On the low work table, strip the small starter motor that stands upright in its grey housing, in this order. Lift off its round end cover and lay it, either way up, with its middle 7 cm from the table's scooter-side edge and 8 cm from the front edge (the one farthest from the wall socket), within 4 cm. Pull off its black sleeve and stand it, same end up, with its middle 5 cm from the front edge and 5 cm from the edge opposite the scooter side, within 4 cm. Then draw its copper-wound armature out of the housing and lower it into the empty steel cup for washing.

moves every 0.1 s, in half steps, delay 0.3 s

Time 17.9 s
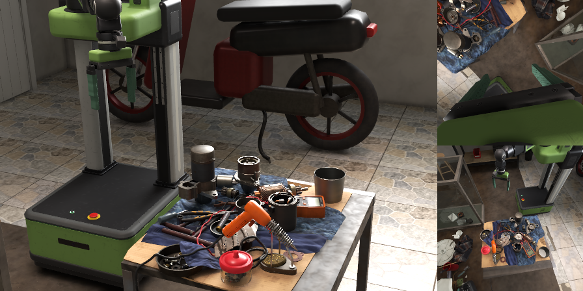C522 R425644665500600490428493431110e418577696

hold
R504500501498496500500
R512500500498488502500
R524498502495476503500
R536498504491466503500
R544496505489458504500
R547496507489454506500
R547496507489454506500
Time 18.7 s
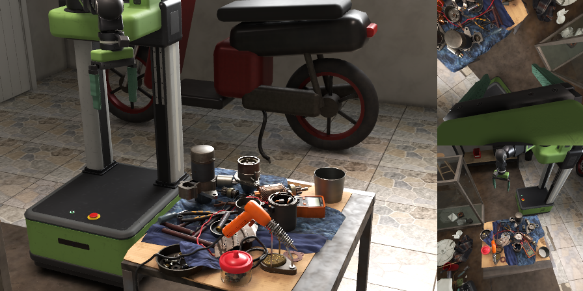C522 R427643666500599489434491425110e420577697

R547496507489454506500
R545494507489454506500
R545494509489454508500
R543494509488454510500
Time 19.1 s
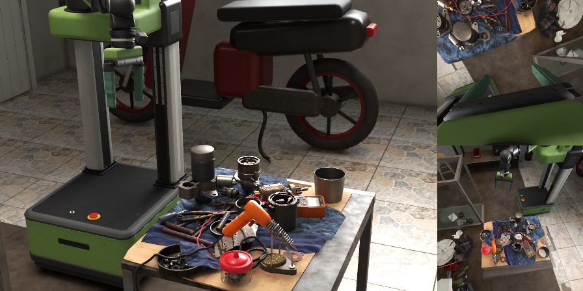C522 R435643667500598482456484412110e426577702

R543494511488454510500
R543494511488454510500
R543494511490454511500
R541492510490456513500
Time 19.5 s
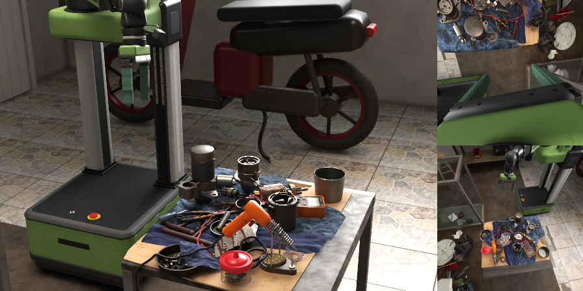C522 R442642668500597476482476404110e432577707

R541492512488456512500
R540492514488456514500
R538492514488456514500
R538492514489456517500
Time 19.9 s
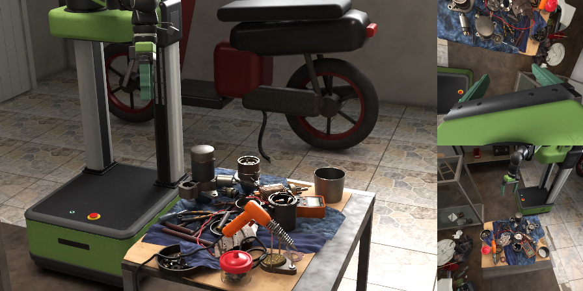C522 R450641670501595470509470405110e438577712

R536490514489456517500
R538490516487456516500
R536490516487456516500
R536488518489456517500
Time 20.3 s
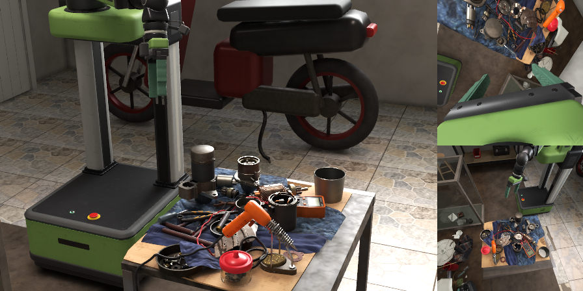C522 R456639672501593464536466413110e443577718

R534488515489458519500
R534488517489458520500
R532490517487458520500
R531488519487458520500
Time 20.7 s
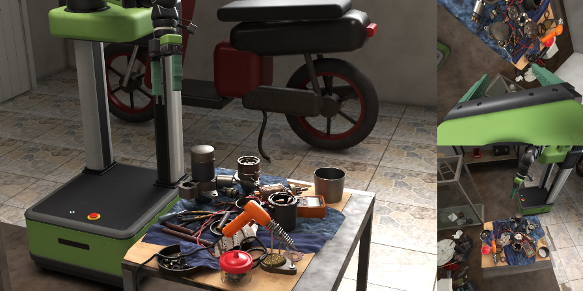C522 R462638675502591458560466428110e447577724

R531488519487458520500
R531486521488460522500
R529488519488460522500
R529488521488460524500
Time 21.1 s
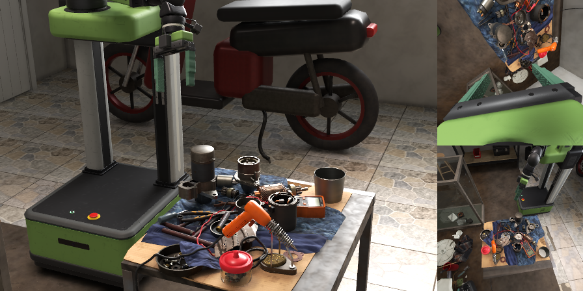C522 R468636678502588452579470447110e451577730

R527486520488460524500
R527486522488460524500
R525486522488462524500
R525486522488464524500
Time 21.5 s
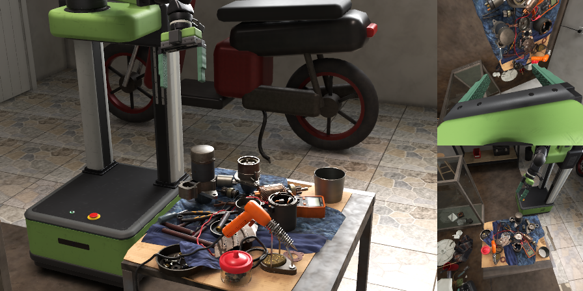C522 R473633681502585447593479470110e455577736

R521486520488468522500
R518488515491474519500
R512492512494480515500
R509494507496486510500
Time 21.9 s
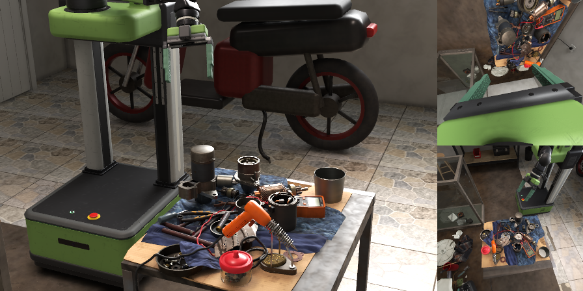C522 R477631685502581441599492492110e458577742

hold
hold
hold
R498500500500500500500
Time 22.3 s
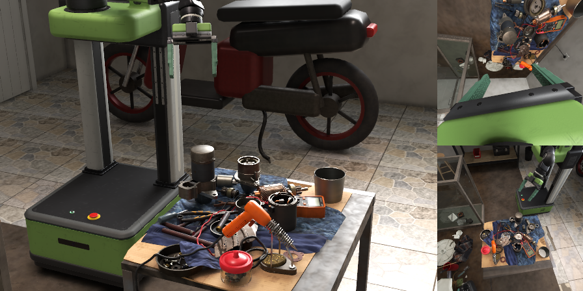C522 R479630687502579439600500504110e459577745

R498502500
R498510500e500510500
R500522500e500522500
R500536500e500536500
R500548500e500546500
R500558500e501554496
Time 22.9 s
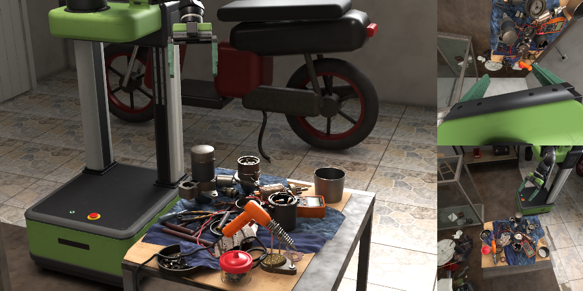C522 R479630687503579439600500505110e459578745

R500568500e501558492
R500570500e501558492
R500568500e501558494
R500568500e501558496
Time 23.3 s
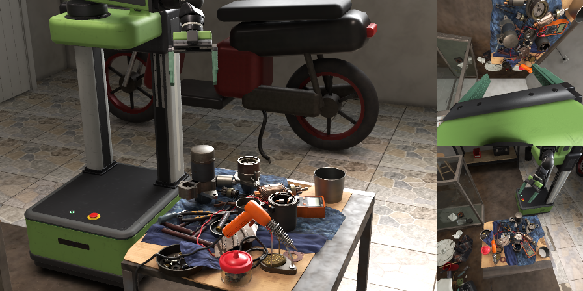C522 R479638687503579439600500505110e459587745

R500566500e500558498
R500564500e500558498
R500564500e500558500
R500564500e500558500
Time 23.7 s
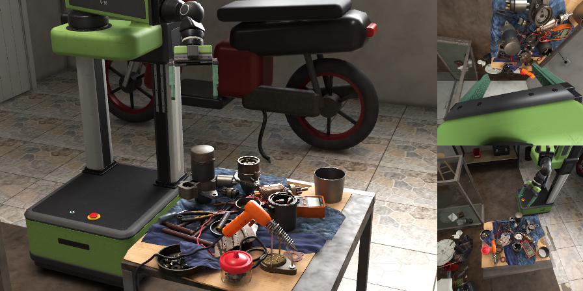C522 R479649687503580440600500504110e459597744

R500566500e500558498
R500566500e500558498
R500564500e500558498
R500564498e500558498
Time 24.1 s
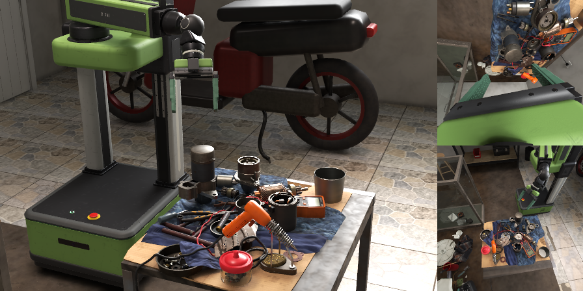C522 R479659687503580440600500505110e459607744

R500564498e500558498
R500566500e500558498
R500564500e500558500
R500566500e500558500
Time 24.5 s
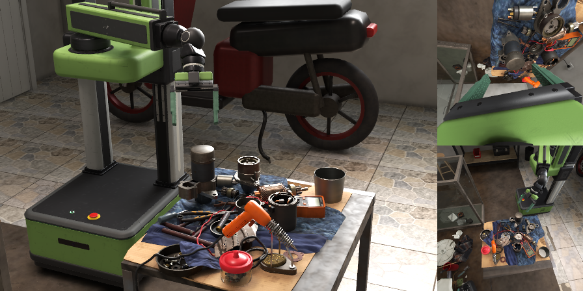C522 R479669687503580440600500505110e459617744

R500562500e500558500
R500556500e499558506
R500544500e499550508
R500528500e499534506
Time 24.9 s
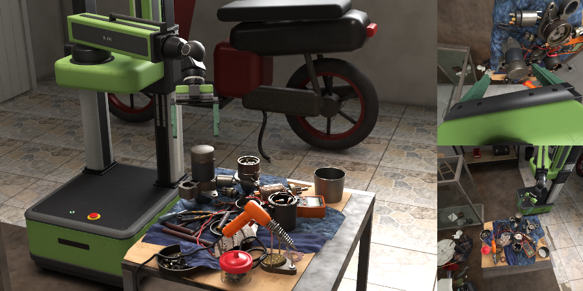C522 R479679687503580440600500505110e459627744

hold
hold
hold
R504500488500492500484
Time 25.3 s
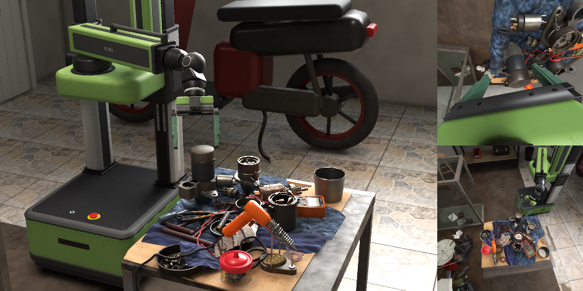C522 R479686687503579438600500505110e459633745

R510500477498482500500
R516498462498470500500
R519496454498464500500
R522494453498460498500
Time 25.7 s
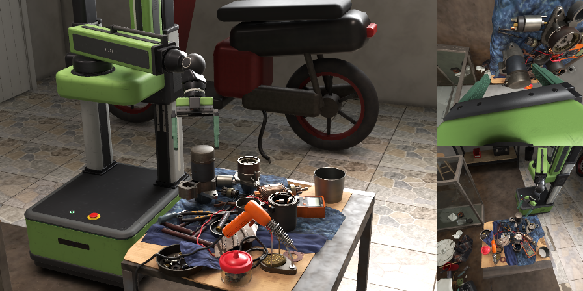C522 R480686686504579439600500507102e458633744

R521494457498458498500
R516494462496460497500
R513494468496462497500
R512496476496466497500
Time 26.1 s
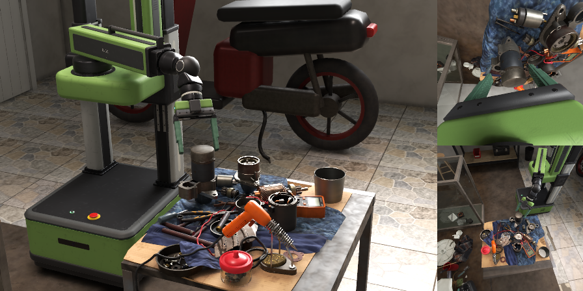C522 R483686679517578440596500527094e454633736

R509496481496470499500
R506498485498476500500
R504496488498480500500
R503496492500484498500
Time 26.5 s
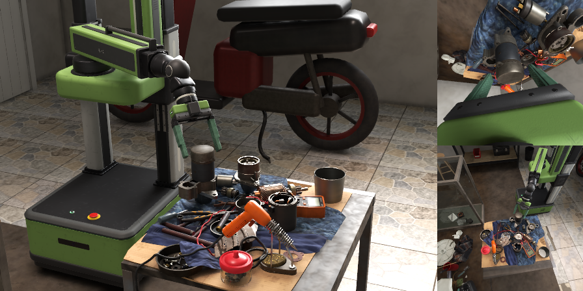C522 R485685674530577444588500547094e449633730

R501498494500488500500
hold
hold
hold
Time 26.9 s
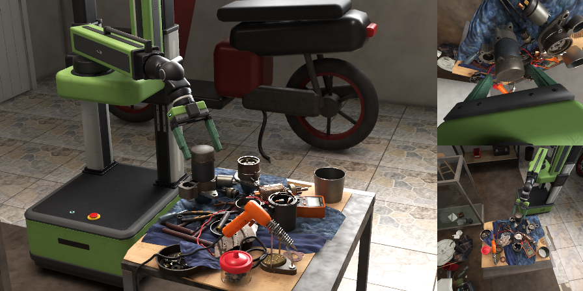C522 R486685672537576447582500557094e446633727

R500500500500500498460
R500500500500500498460
R500500500500500500460
R500500500500500500460
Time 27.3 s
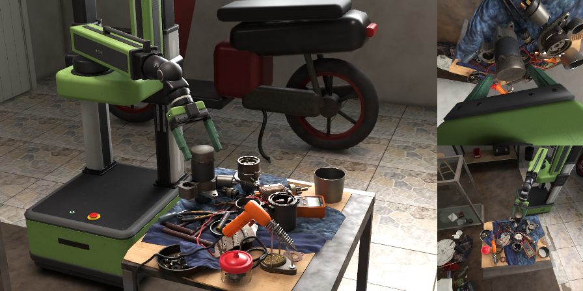C522 R486685671538577448581500559091e446633727

R500500500500500500490
R500500500500500500490
R500500500500500500490
hold
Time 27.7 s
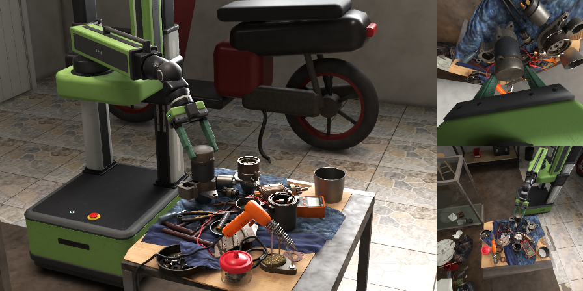C522 R486685672538577448581500559067e446633727

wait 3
R500496500
R500482500e500482502
R498464500e500466502
R498452500e500452502
R498452500e500452502
R500464500e500466500
R500482500e500484502
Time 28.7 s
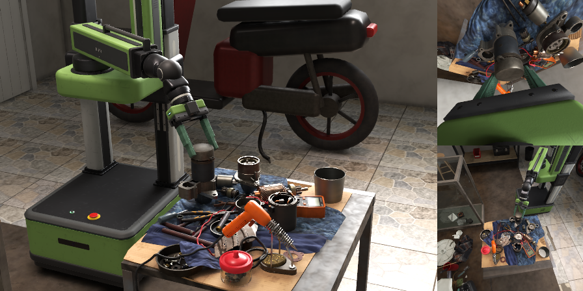C522 R486681672538576448581500559067e446629727

hold
hold
hold
hold
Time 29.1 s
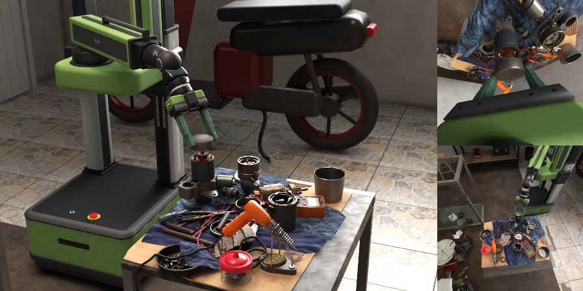C522 R486676672538577448581500559067e446624727

hold
R502498502
R516498515498506500500
R532498531498514500500
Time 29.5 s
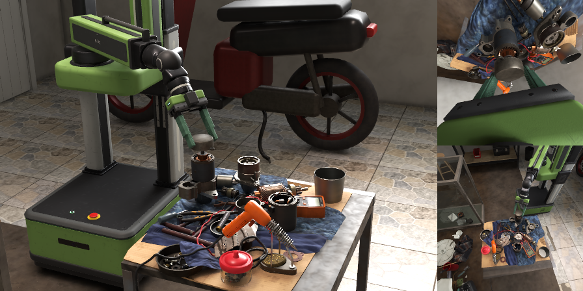C522 R486676672538576448581500559067e446625727

R552498559498526500500
R562496581498532500500
R565496601498538500500
R559494613498538498500
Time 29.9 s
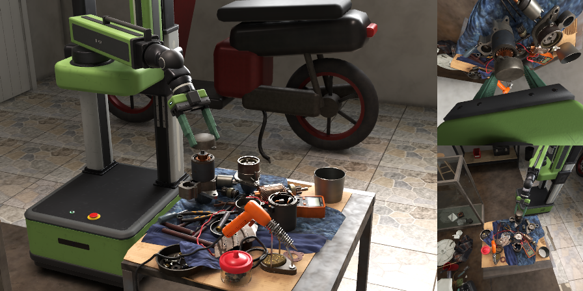C522 R489676675535576446584500555067e451625732

R548496619498538498500
R538496621498536498500
R526496615498534500500
R518496604498530500500
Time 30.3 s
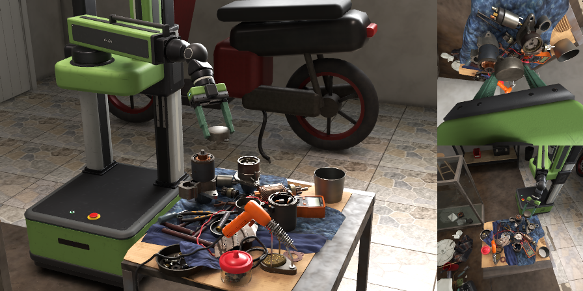C522 R499675691523575438593501536067e466625751

R509498584498524500500
R504500563500518500500
R500500538
hold
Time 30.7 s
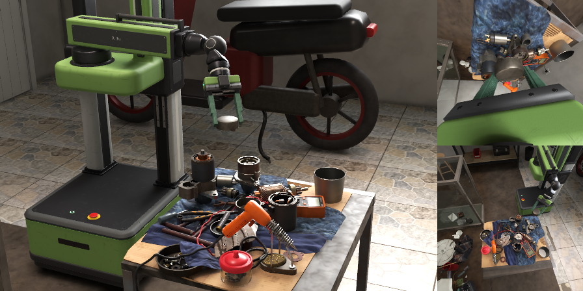C522 R504674710511574434598501517067e475625768

hold
hold
hold
R500502500
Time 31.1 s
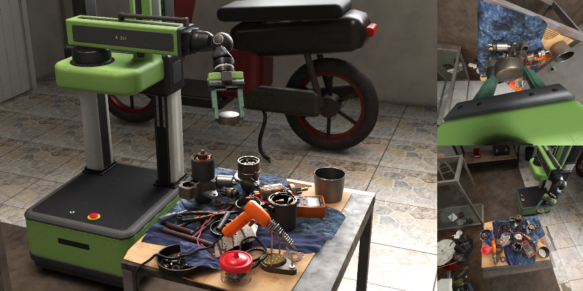C522 R504674716507574433599501511067e477625772

R500512500e500512500
R500524500e500524500
R500540500e500540500
R500552500e500550498
R500566500e501556494
